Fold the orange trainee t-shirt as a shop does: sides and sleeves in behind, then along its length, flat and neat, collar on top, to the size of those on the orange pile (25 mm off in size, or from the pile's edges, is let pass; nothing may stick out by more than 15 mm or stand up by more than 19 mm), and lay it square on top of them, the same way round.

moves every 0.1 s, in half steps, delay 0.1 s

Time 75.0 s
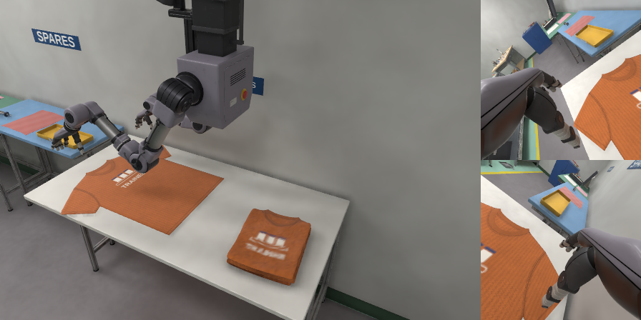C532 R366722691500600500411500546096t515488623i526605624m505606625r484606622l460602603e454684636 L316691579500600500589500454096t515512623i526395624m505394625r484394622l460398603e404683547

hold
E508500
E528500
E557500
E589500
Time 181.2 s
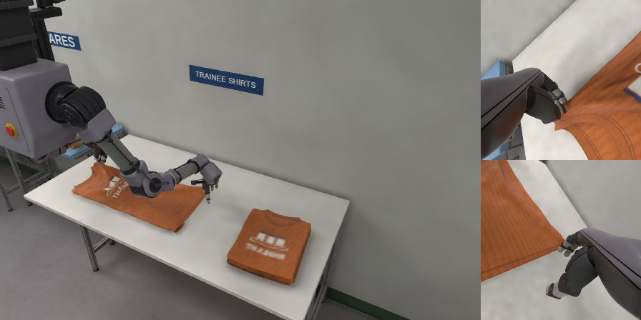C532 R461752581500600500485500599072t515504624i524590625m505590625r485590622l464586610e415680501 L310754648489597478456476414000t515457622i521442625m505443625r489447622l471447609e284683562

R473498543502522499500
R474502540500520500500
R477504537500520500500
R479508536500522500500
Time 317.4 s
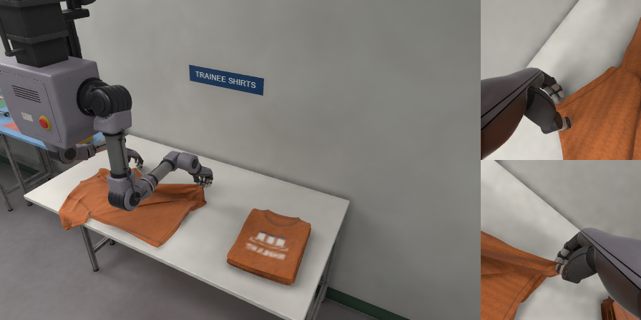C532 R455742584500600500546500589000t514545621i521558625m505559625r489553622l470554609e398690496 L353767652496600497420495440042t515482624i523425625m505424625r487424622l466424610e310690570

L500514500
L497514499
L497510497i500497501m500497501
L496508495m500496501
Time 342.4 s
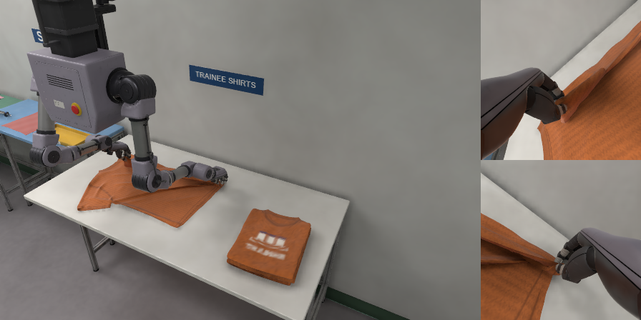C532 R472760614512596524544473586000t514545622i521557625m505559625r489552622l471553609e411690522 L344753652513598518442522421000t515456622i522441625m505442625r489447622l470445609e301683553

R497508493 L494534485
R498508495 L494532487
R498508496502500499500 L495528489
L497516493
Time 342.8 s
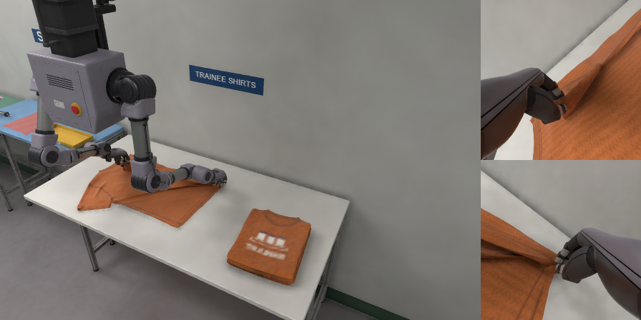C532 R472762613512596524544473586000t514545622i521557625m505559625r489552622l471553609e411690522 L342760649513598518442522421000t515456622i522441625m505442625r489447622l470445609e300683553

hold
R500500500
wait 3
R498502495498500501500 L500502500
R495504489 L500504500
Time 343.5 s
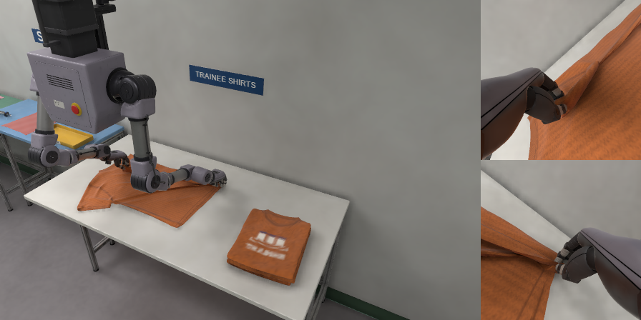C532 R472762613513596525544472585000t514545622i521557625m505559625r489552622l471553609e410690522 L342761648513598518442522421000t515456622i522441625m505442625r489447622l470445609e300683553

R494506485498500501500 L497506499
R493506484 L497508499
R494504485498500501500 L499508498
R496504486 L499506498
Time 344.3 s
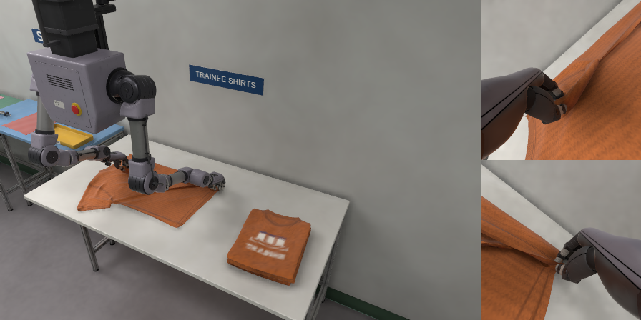C532 R470764608512597523544474586000t514544622i521558625m505559626r488555622l470556609e409689519 L341763648513598518442522421001t515457622i522441625m505441625r488444622l470442609e300683553

Rt501489502l499504500 Lt499512503m500497501
Rt500495501m500501500 Lt499505501m500499500
Rt500499500r500501500 Lt500501500r500499500
Rt500500499i500501500m500502500r500502500l500502500 Lr500499500l500499500
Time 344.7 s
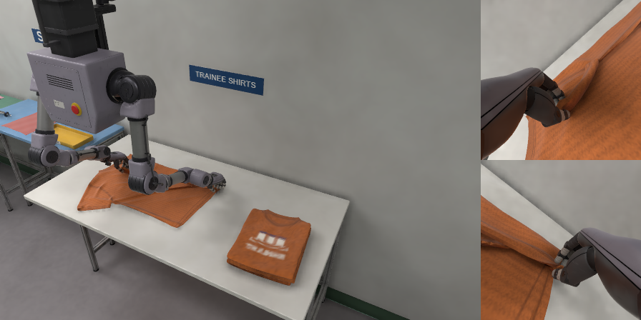C532 R470764608512597523544474586013t515533624i522560625m505560625r488560622l469562609e409689519 L341763648512598518442522421014t515468625i522439626m505439625r488439622l469438609e300683553

Rt500498500i500503500m500503500r500503500l499503500 Lt500502500i500497500m500497501r500497500l499497500
Rt500498500r500503500 Lr500497500
Lm500498500
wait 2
Rt500498500i500501500m500501500r500501500l500501500 Lm500499500r500499500
Rt500497500i500503500m500503500r500503500l499503500 Lt500503500i500497500m500497501r500497500l499497500
Lm500497500
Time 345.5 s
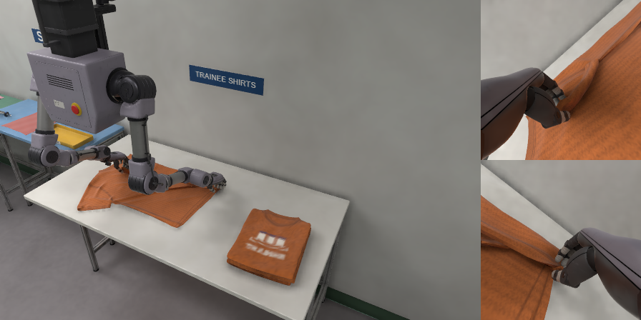C532 R470764608512597523544474586019t515530624i522564625m505563625r488564622l468565609e409689519 L341763648513598518442522421019t515470625i522436626m505436625r488435622l468435609e300683553

hold
hold
hold
Rt500499500i500501500m500501500r500501500l500501500 L499500498m500499500
R498500495498500501500t500498500 L497500493498500501500t500501499i500499499r500499500
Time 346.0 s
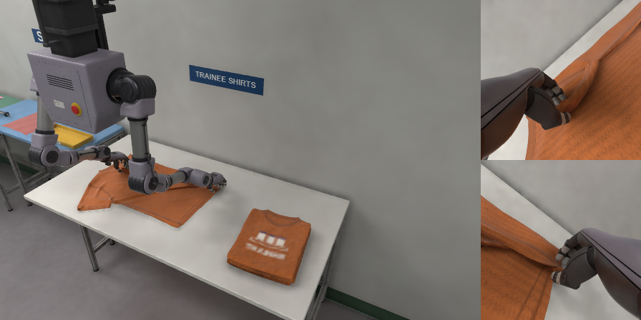C532 R470764608512597523544474586023t515528624i522566625m505566625r488566622l468567609e409689519 L341763648512598518442522421025t515473625i522433626m505433625r487433622l467432609e300683553

R494500487496500502500 L494500487496500502500i500500499
R492500482496500502500t500497500i500502500m500502500r500502500l500502500 L493502479493500503500t500502500i500498500m500498500r500498500l500498500
R489500481495500502500t500499500i500501500l500501500 L491502475492500506500r500498500
R488500479493500503500t500498500i500502500m500502500r500502500l500502500 L491500475492500506500
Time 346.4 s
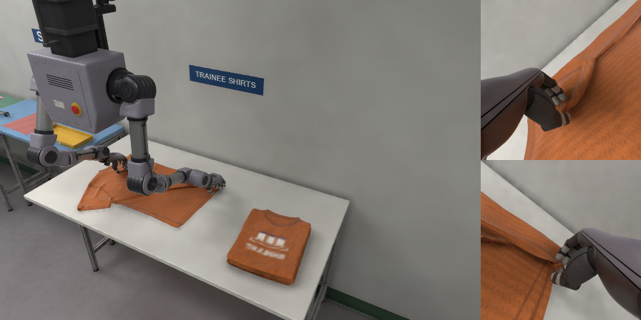C532 R468764605510597520545478587028t515525624i522568625m505568625r487568622l467569609e408689516 L340764643510599513442516420028t515475624i522432625m505431625r487431622l467430609e300682551

R487502475493500503500 L491500475492500506500i500499500
R484500470493500503500m500501500r500501500 L487500471489500509500
R483500466491500504500 L486500469487500510500
R484498468487500506500 L490498472488500507500
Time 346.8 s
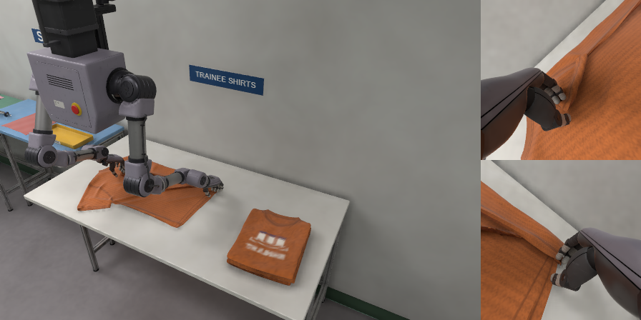C532 R464764598508599514545484588030t515524624i522569625m505569626r487570622l467570609e406687511 L337764637504600505441507419029t515475624i522431625m505431625r487430622l467430609e300680547

R486496473488500507500t500499500i500501500m500501500r500501500l500501500 L491494475488500507500t500501500i500499500m500499500r500499500l500499500
R488486479488500507500 L493486484489500509500
R488474483485500506500t500499500i500501500m500501500r500501500l500501500 L495476489491500509500t500502500m500499500l500499500
R488464492487500506500t500498500i500501500m500501500r500501500l500502500 L498468495492500506500i500499500m500498500r500499500l500498500
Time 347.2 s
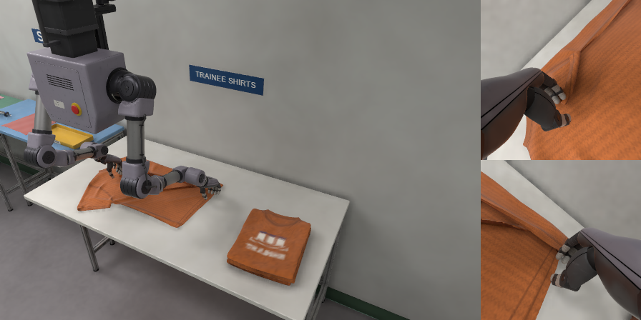C532 R461761593503600504546495589032t515524624i523570625m505570626r487570622l467571609e405686508 L335760633498600497441497419031t514476624i523430626m505430625r487430622l467429609e301679544

R488458499492500506500i500501500m500501500r500501500 L497462497492500506500r500499500
R490460502t500498500i500502500m500502500r500502500 L500462500493498505500t501502500i500498500m500498500r500498500l500498500
R491464504l500501500 L503466501493496505500
R489468505498498501500t500498500i500502500m500502500r500502500l500502500 L501470502495494502500t500502500i500498500m500499500r500498500l500498500
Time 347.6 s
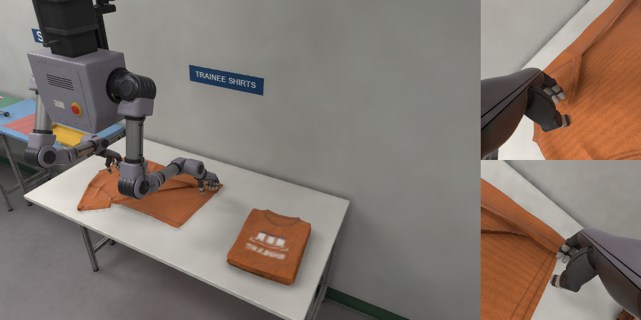C532 R459752593500600500546500589035t515522624i523572625m505572626r487572622l467572609e403685507 L335753632494600492443490419035t515478624i523428626m505428625r487428622l467427609e304679543

R490472507 L501484502496494502500m500499500
R493482505500500500500 L500496500t500501500l500499500
R499494503
hold
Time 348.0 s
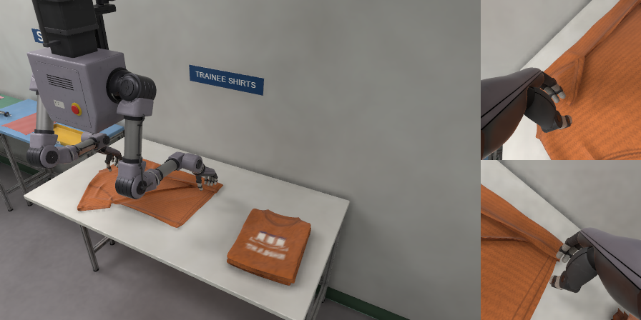C532 R458749593500600500545500589038t515521624i523573625m505573626r487573622l466574609e401685507 L335750632494599490445488417037t515479624i523427626m505427625r487427622l466426609e305679543

hold
hold
B496500500
B487500500
L498500496 B474500500
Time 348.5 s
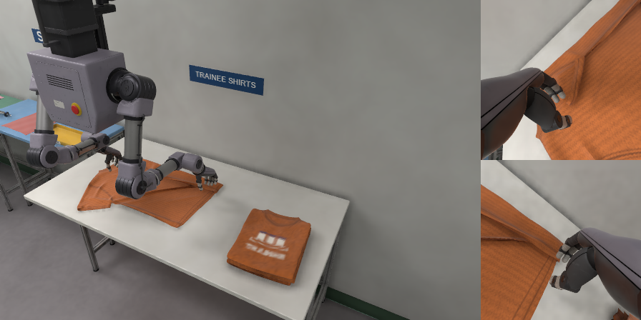C532 R457748593500600500545500589038t515520624i523573625m505573626r487573622l466574609e400686505 L335750632494599490445489417037t515479624i523427626m505427625r487427622l466426609e304679541

B462500500
B452500500
B444500500
B438500500
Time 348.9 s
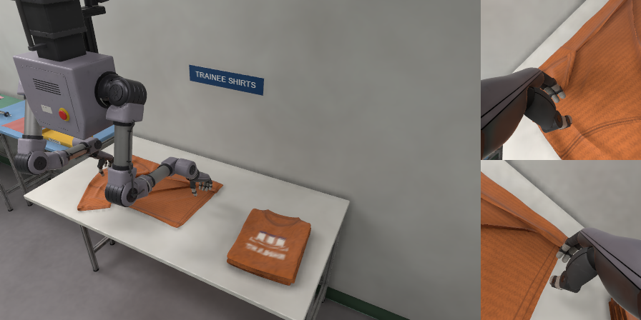C532 R449749577500600500545500589038t515520624i523573625m505573626r487573622l466574609e392686488 L327750616494599490445488417037t515479624i523427626m505427625r487427622l466426609e295679523

B436500499
B436500499
B440500500
B445500500
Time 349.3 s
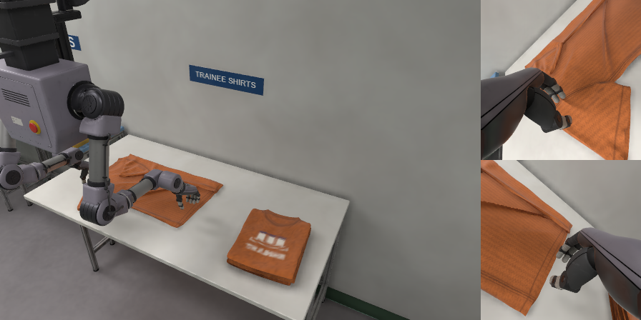C532 R437749552500600500546500589038t515520624i523573625m505573626r487573622l466574609e379685463 L314750591494599490445488417037t515479624i523427626m505427625r487427622l466426609e283679499

B454500500
B463500500
B476500500
B488500500
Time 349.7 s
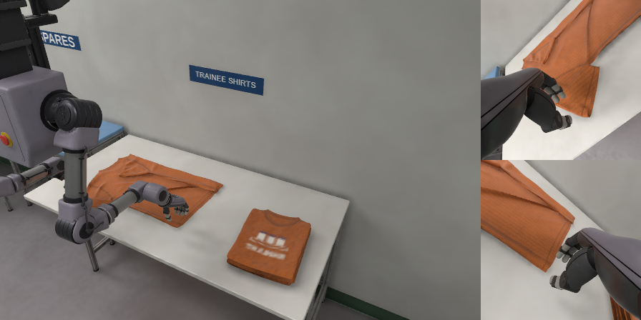C532 R428749535500600500546500589038t515520624i523573625m505573626r487573622l466574609e371685448 L305751573494599490445488417037t515479624i523427626m505427625r487427622l466426609e275678484

hold
hold
hold
hold
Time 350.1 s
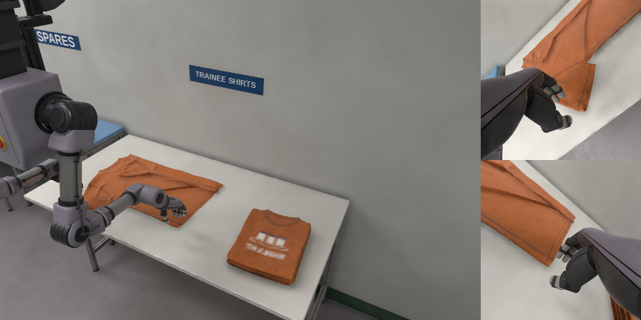C532 R427749534500600500546500589038t515520624i523573625m505573626r487573622l466574609e371685448 L305750573494599490445489417037t515479624i523427626m505427625r487427622l466426609e275679483

hold
hold
hold
B505498500
B516494500
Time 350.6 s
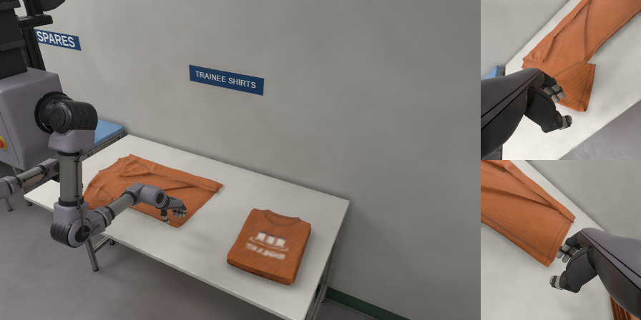C532 R427749534500600500546500589038t515520624i523573625m505573626r487573622l466574609e372685448 L305750573494599490445488417037t515479624i523427626m505427625r487427622l466426609e275679484

B530489500
B542485500
B550482500
B555480499
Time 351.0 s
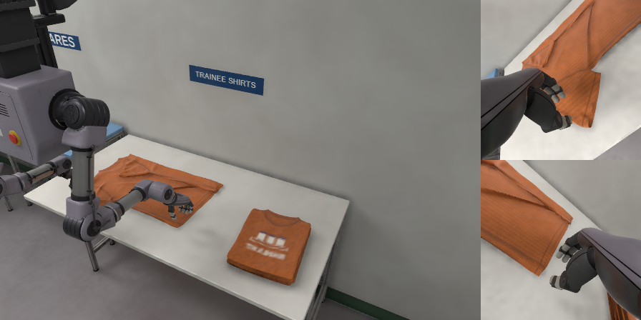C532 R438749544500600500546500589038t515520624i523573625m505573626r487573622l466574609e385685460 L316750583494599490445488417037t515479624i523427626m505427625r487427622l466426609e288678496

B554480499
B550482500
B542485500
B530490500
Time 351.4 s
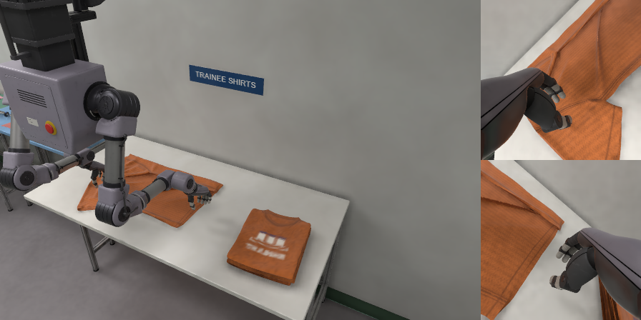C532 R457749561500600500546500589038t515520624i523573625m505573626r487573622l466574609e402685476 L334750600494599490445488418037t515479624i523427626m505427625r487427622l466426609e305679512

B516495500
hold
hold
hold
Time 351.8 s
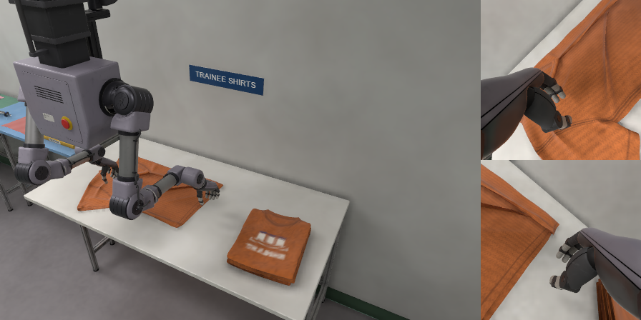C532 R461749566500600500546500589038t515520624i523573625m505573626r487573622l466574609e405686479 L339750604494599490445488418037t515479624i523427626m505427625r487427622l466426609e308679515

hold
hold
hold
hold
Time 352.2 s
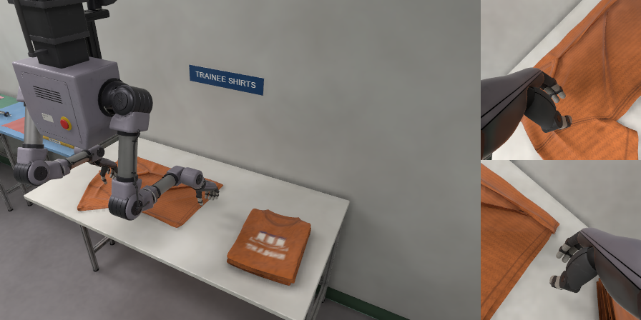C532 R461749565500600500546500589038t515520624i523573625m505573626r487573622l466574609e404685479 L338750604494599490445488418037t515479624i523427626m505427625r487427622l466426609e308679515

R498500501t500501500i500499500m500499500r500499500l500499500 L502500504500498500500t500499500i500501500m500501500r500501500l500501500
R496500502
R496500502
hold
hold
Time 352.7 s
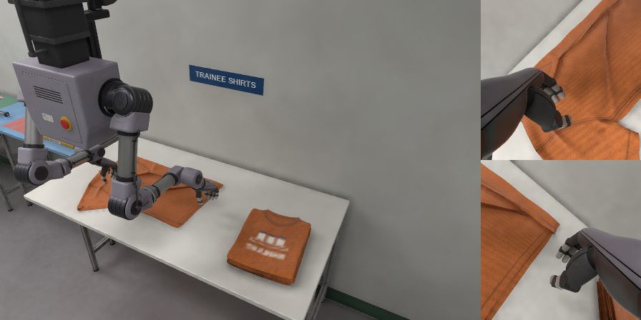C532 R460749566500600500546500589036t515521624i523572625m505572626r487573622l466573609e404686479 L339750605494599490445488417036t515479624i523428626m505428625r487427622l466427609e309679515

hold
R493500503500496500500 L499500513500502500500r500501500l500501500
R486500508498494501500 L500500529t500498500i500502500m500502500r500502500
R482502513499492503500 L500498539502502499500t500496500i500503500m500501500l500502500
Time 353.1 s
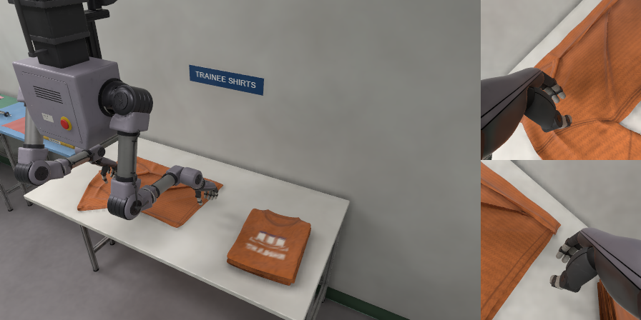C532 R459749566500600499544501590036t515521624i523572625m505572626r487573622l466573609e403686480 L339750607494599490445488418035t515478624i523428626m505428625r487428622l467427609e307680518

R480502513499490503500t500501500l500499500 L502498543502504499500t500499500i500502500m500501500l500501500
R476502511498488501500 L503500547t500497500i500502500m500501500r500501500l500502500
R475502513498488501500m500499500r500499500 L507500554502504499500t500492498i500505499m500503499r500502500l501503500
R477502512498488501500i500499500 L512500556t500499500i500501500m500503500
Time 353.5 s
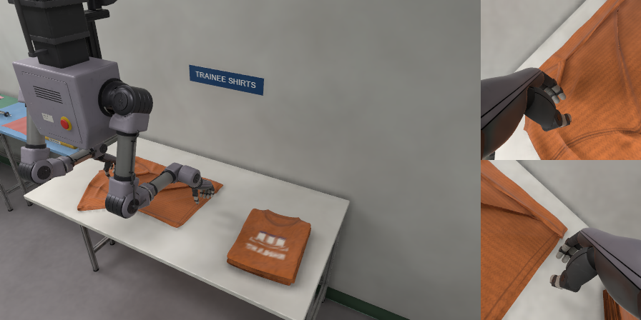C532 R454749569499600498536502593035t515522624i523572625m505572626r487572622l467573609e400686483 L339750618494599491442490419028t515474624i522432625m505430625r487430622l467430609e305684527

R479502512498488501500l500499500 L519500557t500496499i500503499m500501500r500502500
R479500512498490501500 L525500561502500499500t500503501i500500501l500501500
R481502511498490501500t500501500i500499500m500499500r500499500 L529500566t500499500i500501500r500502500l500502500
R484502509500492500500 L531500569502500499500t500493498i500504499m500502499
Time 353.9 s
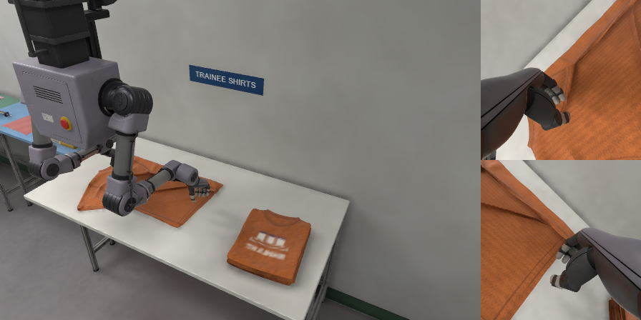C532 R449749571499600497528503596034t515522624i523571625m505571626r487571622l467572609e396687487 L344751631494600492442490419025t515473624i522433626m505431625r487432622l467432610e308689540

R485502507500492500500i500499500l500499500 L534502570t500499500i500501500m500503500r500502500
R484502507498492501500t500501500 L532504567502500499500t500499500i500502500m500501500l500501500
R483502510498490501500t500502500i500499500m500499500r500499500l500499500 L530504563t501494499i500504499m500501500r500502500l500502500
R483502510498490501500t500504500i500499500m500498500l500499500 L526506554502500499500t500501501i500501500m500501500
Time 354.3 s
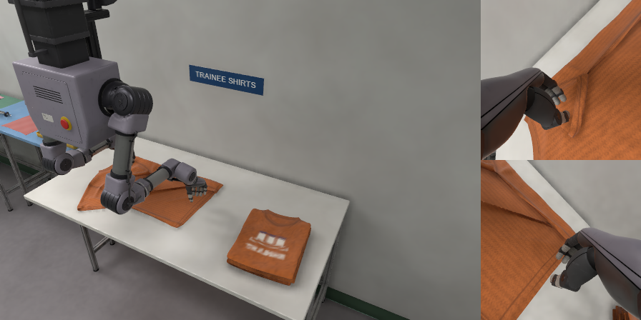C532 R446750573499600496522504597032t515523624i523570625m505570626r487571622l467571609e394687489 L351751646495600493442491419019t515469623i522437625m505433625r488434622l468433610e314691554

R482504508498488501500t500501500r500498500l500499500 L523510542t500499500i500501500r500503500l501503500
R476508511496484502500t500502500r500498500l501498500 L521522532t500491497i500505499m500504499
R474512516496480502500t501508498i500495499m500497499r500496500l501496500 L521532523t500500501i500500501m500502501
R476514515496480502500t500501500i500499500m500498500r500498500l500499500 L516538511t500502501i500499501m500499501
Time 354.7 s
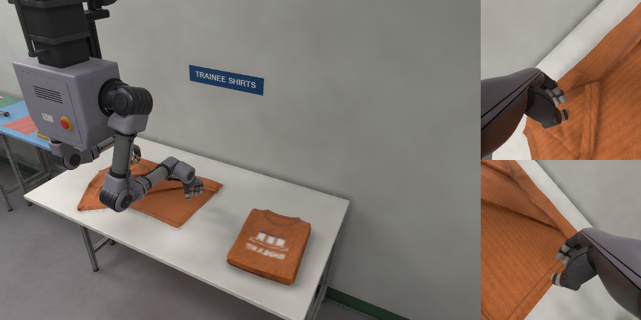C532 R441752576499600494511506599026t515527624i522568625m505568625r487568622l467569609e392687493 L356756653495600493442492419009t516463622i522440624m505436624r488437622l468436610e319691563

R478516510496482500500t500502500i500497500m500496500r500497500l501497500 L512538501t500498500i500501500m500501500
R484516507496484500500t500502500m500499500 L505536491t500502501i500499500m500501500
R486514508496488502500t501514496i499493498m500497498 L501530488t500503501m500502500
R495508502498494501500t500500501i500499500m500499500 L501516482
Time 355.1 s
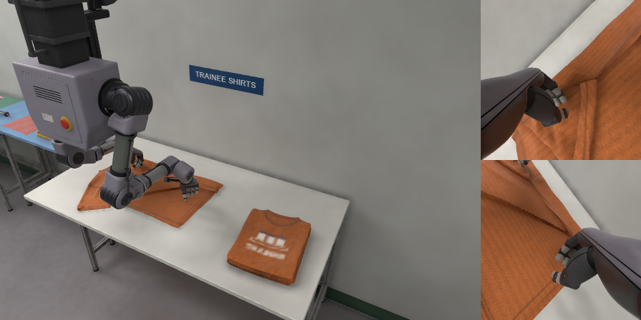C532 R437755578500600490499510600017t516533623i522565625m505565625r488565622l468566609e392687497 L358764652495600493442492419014t515466624i522438625m505437625r488437622l468436610e321691563

Rt500502500i500499500m500498500 L501504478m500501500
Rt501507498i500496500m500497500 L501502473
R500500500t500497500i500502500m500501500 L503502472
Rt499494502i500501501 L504502474
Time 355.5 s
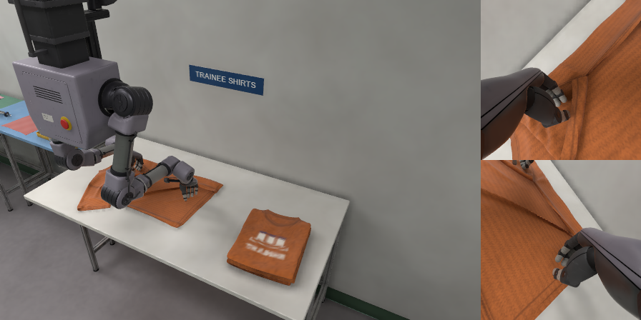C532 R437755578500600490498510599009t516538622i522561624m505562625r488565622l468566609e392687497 L358764647495600494442492419016t515469625i522438625m505438625r488437622l468436610e321691558

Rt499491502m500502501 L504500474
L504500474
L503502472
L503502472
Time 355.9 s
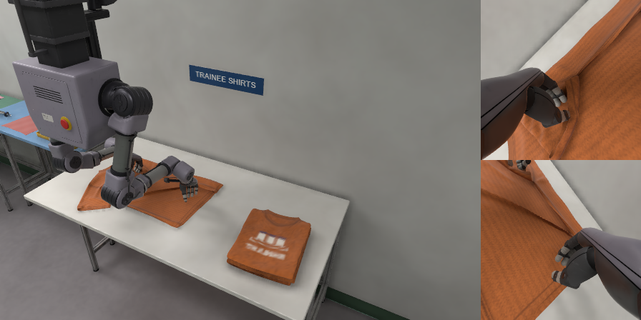C532 R437755578500600490498510599020t515529624i522564626m505564625r488565622l468566609e392687497 L359764641495600494442492419016t515469625i522438625m505438625r488437622l468436610e322691553

L502502475
L502500475
L504500474
L503502472
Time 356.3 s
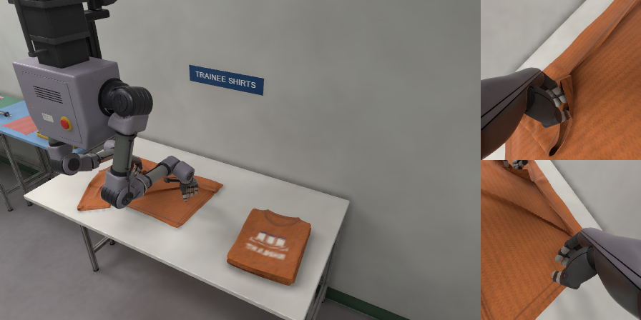C532 R437755578500600490498510599020t515529624i522564626m505564625r488565622l468566609e392687497 L359765636495600493442492419016t515469625i522438625m505438625r488437622l468436610e322690547

L503502472
L503502472
L502498475
L499486483
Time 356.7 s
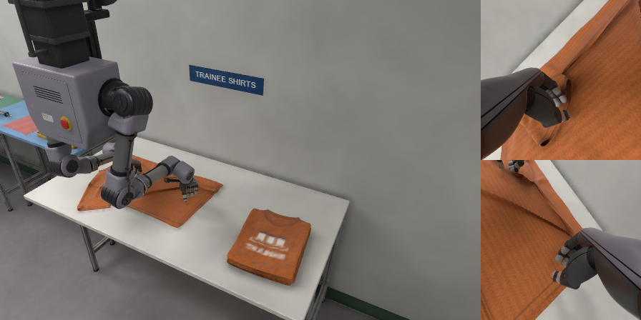C532 R437755578500600490498510599020t515529624i522564626m505564625r488565622l468566609e392687497 L360765630495600494442492419016t515469625i522438625m505438625r488437622l468436610e323689542

L499474492
L504462509
L508454523
L512456536
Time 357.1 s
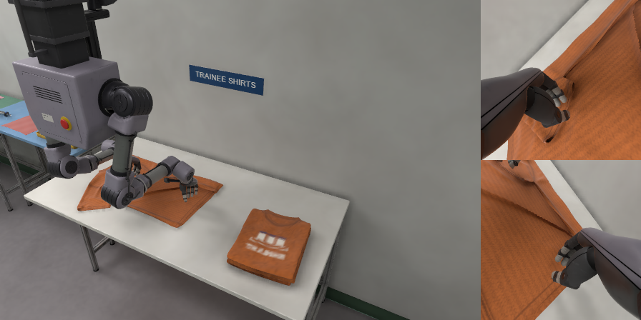C532 R437755578500600490498510599020t515529624i522564626m505564625r488565622l468566609e392687497 L361757631495600494442492419016t515469625i522438625m505438625r488437622l468436610e324689541

L513468538
L510482526
hold
hold
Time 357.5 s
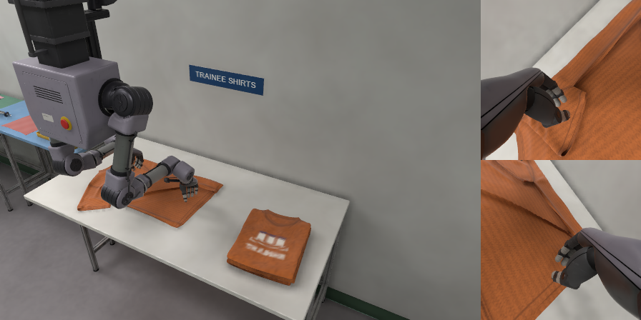C532 R437755578500600490498510600020t515529624i522564626m505564625r488565622l468566609e392687497 L363753637495600493442492419016t515469625i522438625m505438625r488437622l468436610e326689546

hold
R500500504500498500500i500501500 L506498508502504499500
R501502506502496499500t500499500m500501500r500501500l500501500 L511498519504510498500t500501500i500499500m500499500r500499500l500499500
R501502508504496500500 L516500526505514496500
